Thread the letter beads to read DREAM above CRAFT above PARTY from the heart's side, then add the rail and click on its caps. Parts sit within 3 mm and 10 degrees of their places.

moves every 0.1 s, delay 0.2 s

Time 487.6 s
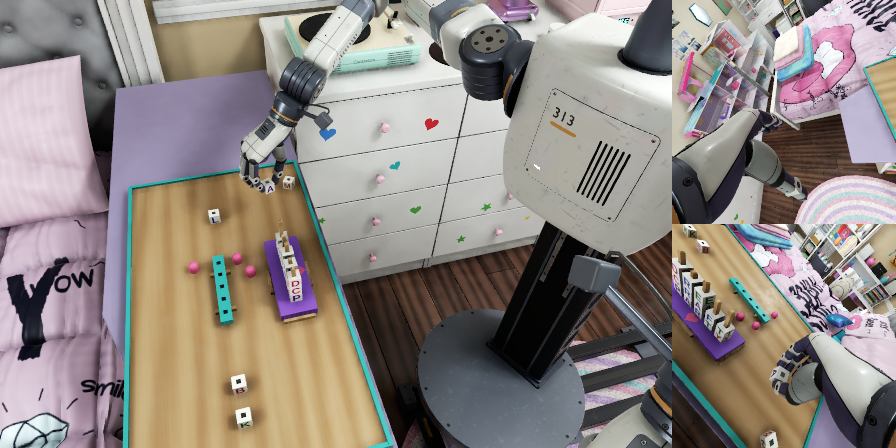C546 R468670443500600499415499448018t515531624i521564625m504565625r487559622l472561609e528596522 L544612276500600500577500563096t515512623i521394624m504394625r487393622l472396602e633606275

R516481446499513500500
R516486447499512500500
R514496455500511500500
R509508470500508500500
R504514485500505500500
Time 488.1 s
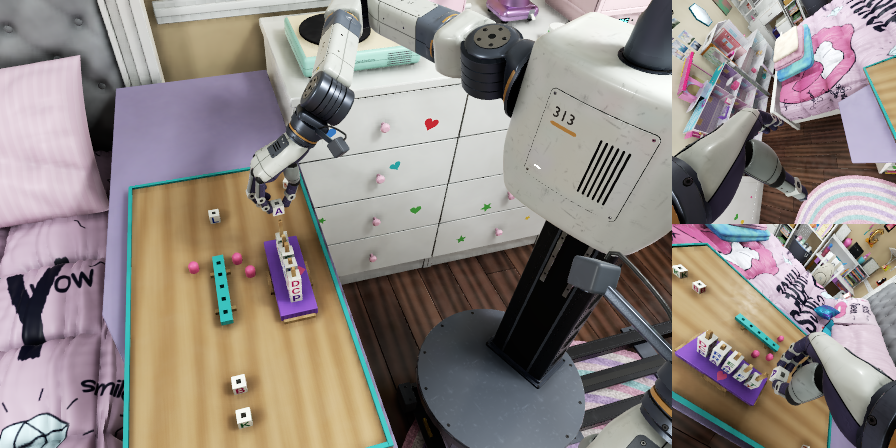C546 R475661416498600499406498467018t515531624i521564625m504565625r487559622l472561609e506606506 L544612276500600500577500564096t515512623i521394624m504394625r487393622l472396602e633606275

R502512496
R501507500
hold
hold
hold
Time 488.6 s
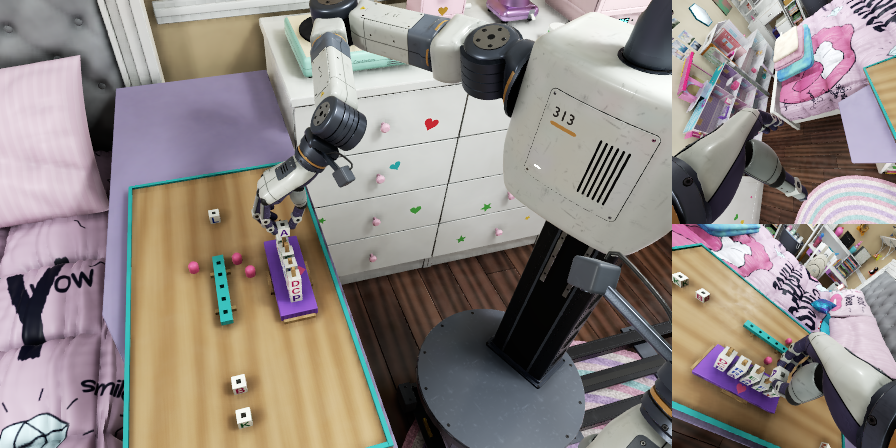C546 R477666410498600499404498473018t515531624i521564625m504565625r487559622l472561609e501609501 L544612276500600500577500563096t515512623i521394624m504394625r487393622l472396602e633606275

hold
R499502501500501499500
R499504501499501499500
R500505500
R500505500
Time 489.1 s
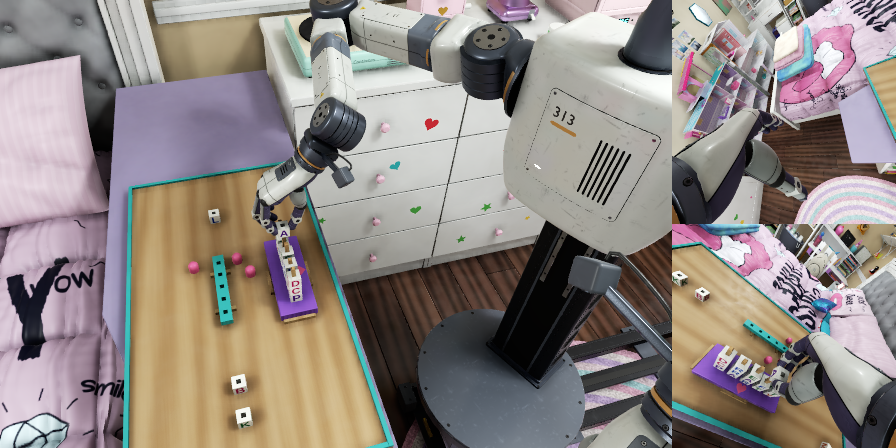C546 R477667410499600499403499474018t515531624i521564625m504565625r487559622l472561609e501609501 L544612276500600500577500563096t515512623i521394624m504394625r487393622l472396602e633606275

R500507500
R500509500
R500513500
R500516500
R500515500
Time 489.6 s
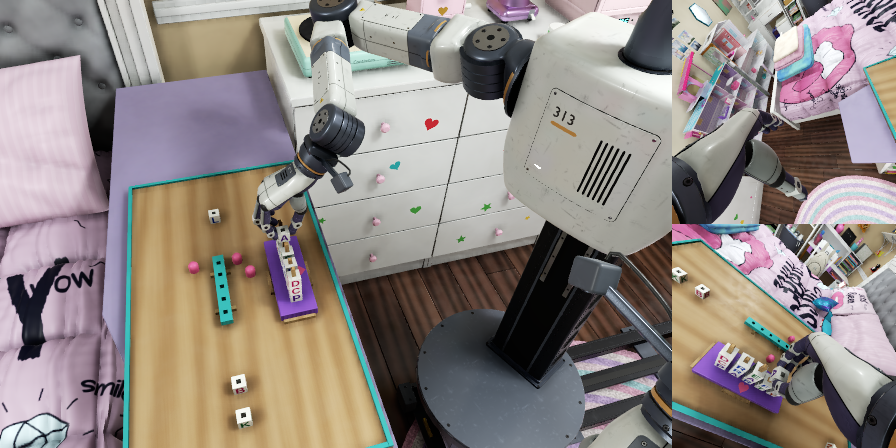C546 R477671410499600498403499474018t515531624i521564625m504565625r487559622l472561609e501609501 L544612276500600500577500564096t515512623i521394624m504394625r487393622l472396602e633606275

R500511500
R500506500
hold
hold
R500501500t500508498i500494499m500498500
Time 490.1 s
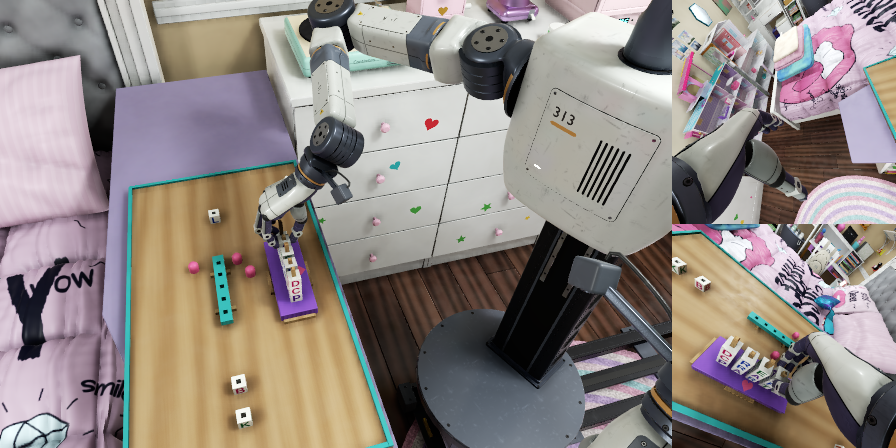C546 R477675410499600498403499474018t515531624i521564625m504564625r487559622l472561609e501611500 L544612276500600500577500563096t515512623i521394624m504394625r487393622l472396602e633606275

Rt500503500i500498500m500499500
Rt500499500i500501500m500501500r500501500l500501500
R500498501t500497500i500503500m500503500r500504500l500504500
R500486503t500495500i500505500m500505500r500506500l500506500
R499473508500501500500t500488500i500511500m500511500r500512500l500515500
R499470524500505499500t500490500i500509500m500508500l500514500
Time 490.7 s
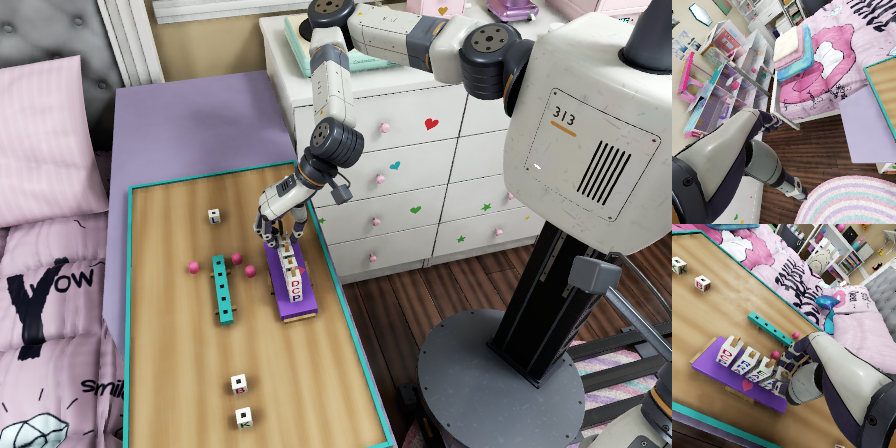C546 R477675411499600498403499474022t515529624i521566626m504567625r487561622l472563609e501610501 L544612276500600500577500563096t515512623i521394624m504394625r487393622l472396602e633606275

R498479542501510499500r500510500
R497495554501513500500
R497510557500514500500e539484533
R497519559500515500500
R497520558500515499500i500499500
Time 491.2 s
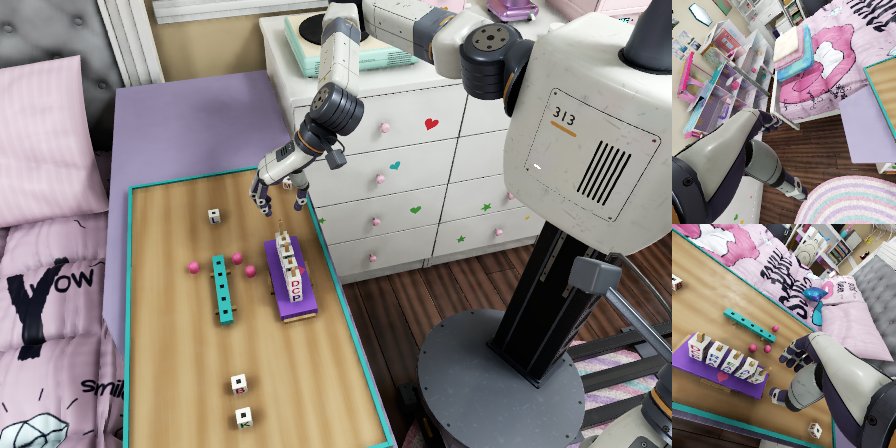C546 R476666428499600499401499488042t514518624i521576626m504576625r487575622l472578609e516602515 L544612276500600500577500563096t515512623i521394624m504394625r487393622l472396602e633606275

R497519558501515499500
R497519558501515500500
R497520557501514500500
R498520553501513500500e524490509
R498519540501511500500
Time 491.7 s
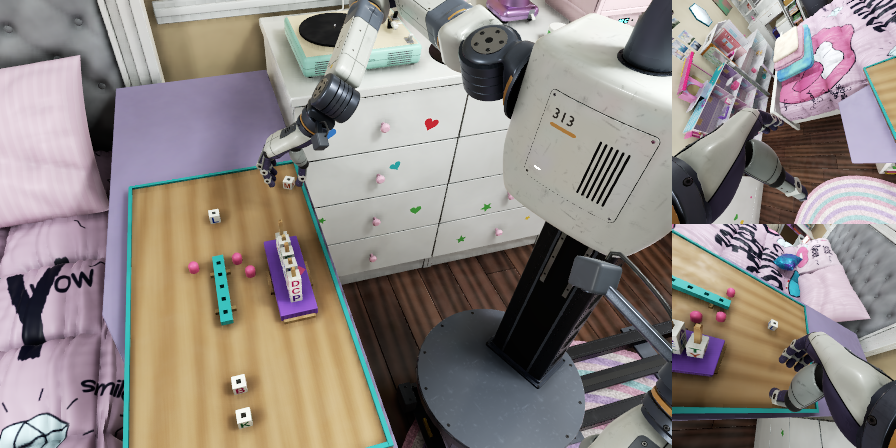C546 R474676457500600500401500513042t514518624i521575626m504576625r487575622l472578609e533593524 L544612276500600500577500563096t515512623i521394624m504394625r487393622l472396602e633606275

R499516526500508500500
R499512512
R499507504
hold
hold
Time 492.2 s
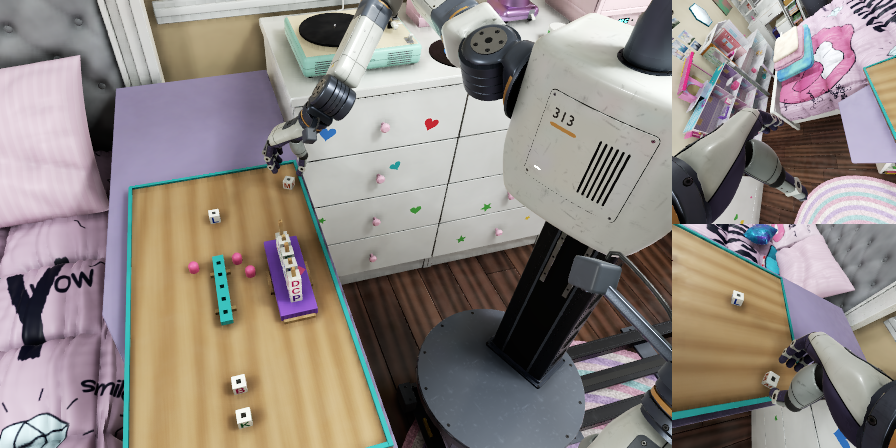C546 R474684472500600500404500527042t514518624i521575626m504576625r487575622l472578609e536592525 L544612276500600500577500563096t515512623i521394624m504394625r487393622l472396602e633606275

R500500500
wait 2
R500509500t501512500i500487500m500488500r500487499l500489500
R501518500500501500500i500486500
R501519500t500512500i500492499m500488500r500492500l501489500
R500514499t500504500i500496499r500496500l501494500
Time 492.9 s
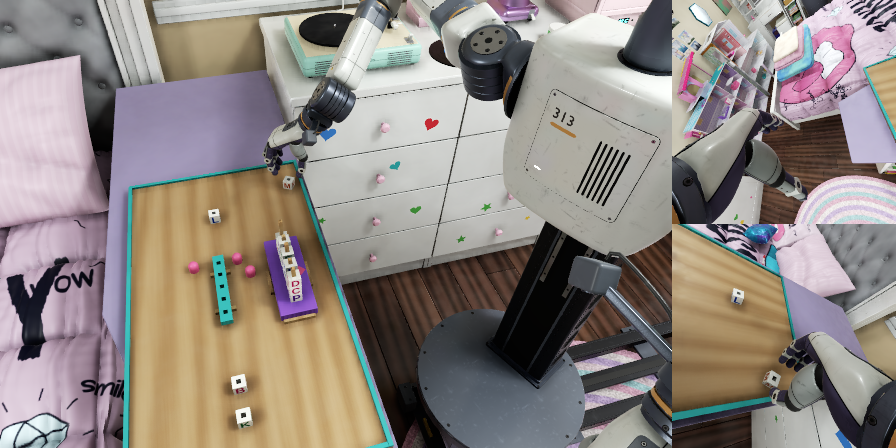C546 R474686472500600500404500527030t515524624i521569626m504570626r487569622l472572610e534593524 L544612276500600500577500563096t515512623i521394624m504394625r487393622l472396602e633606275

R500507500t500499500i500497500m500499500r500494500l500493500
Rt501504498i500494499m500499499r500493500l500493500
Rt501510497i500492498m500499499
R500499499t501514496m500497498
R500491492500499500500t501512497
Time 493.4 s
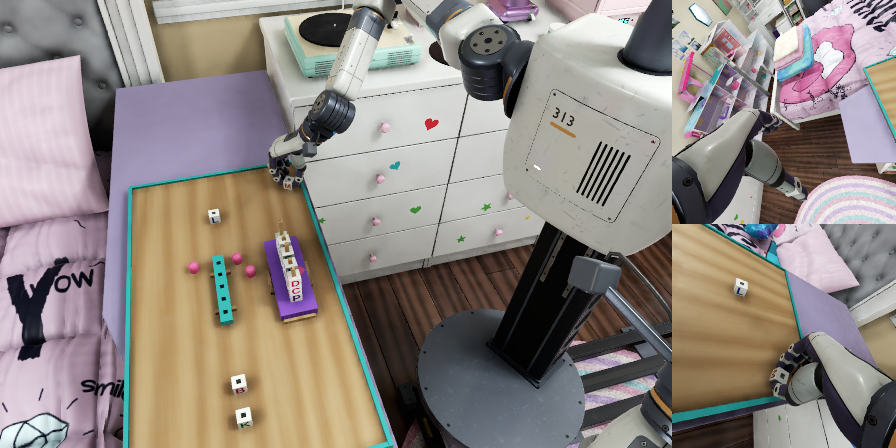C546 R474691472500600500404500528019t515528624i521562626m504563625r487558622l472560610e532594524 L544612276500600500577500563096t515512623i521394624m504394625r487393622l472396602e633606275

R500483481500497500500t502512497i499492498m500496499r500499500l500499500
R501483465500493500500
R501489452500489500500
R501493445500487501500
R501492444500486501500
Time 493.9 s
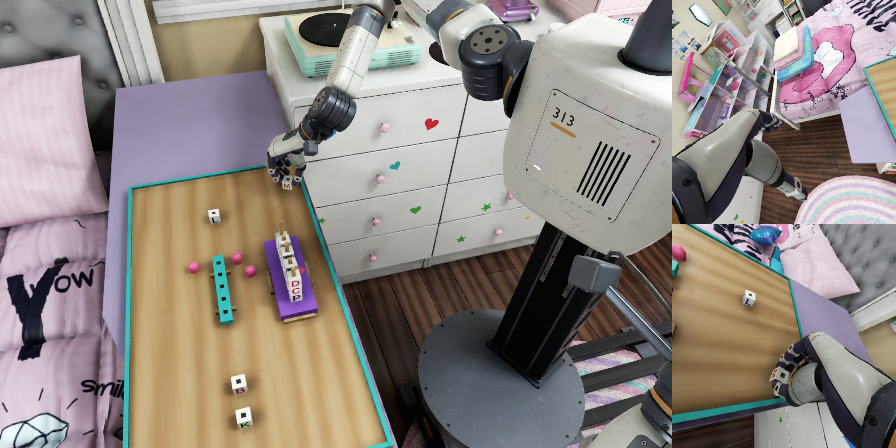C546 R474686462500600500402500521018t515529624i521562626m504562625r487556622l473558610e527596522 L544612276500600500577500564096t515512623i521394624m504394625r487393622l472396602e633606275

R501485446500485501500
R501476449500485500500
R501466454500485500500
R501460459500486500500
R501459463500486501500
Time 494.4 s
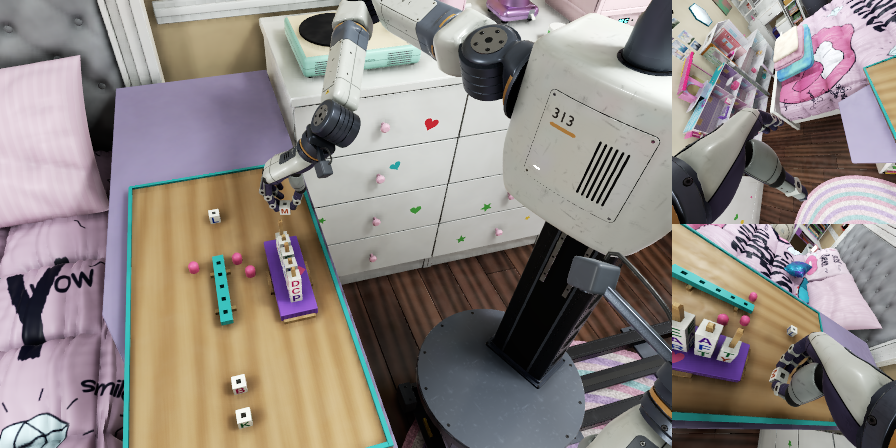C546 R475678435499600500400499497018t515529624i521562626m504562625r487556622l473558610e514603514 L544612276500600500577500564096t515512623i521394624m504394625r487393622l472396602e633606275

R501463466500487501500
R500478473500490500500
R500494481499493500500
R500504490
R500505497
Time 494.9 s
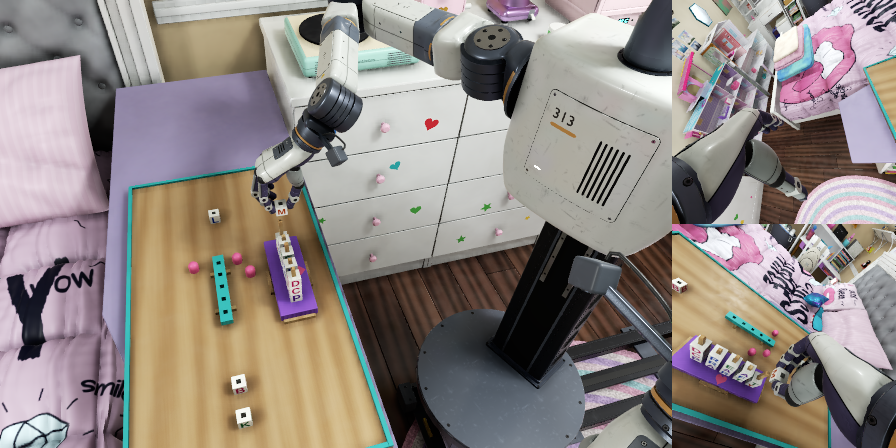C546 R475662419498600500403498476018t515529624i521562626m504562625r487556622l473558610e508605508 L544612276500600500577500564096t515512623i521394624m504394625r487393622l472396602e633606275

R500503500500500500500
hold
hold
R499502501499500500500
R499504501498499500500
